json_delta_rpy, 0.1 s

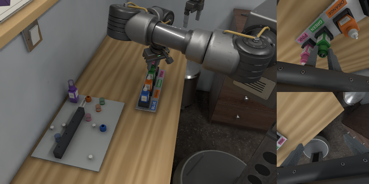R 541 -265 204, 0 0 -100, 0 -100 0, 110. L 504 102 111, 24 -10 -97, 40 92 0, 26. Base. Camera -69 847 815, 48 -55 -68, -73 -68 3

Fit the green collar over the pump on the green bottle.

{"left": {"grip": 0.37}}
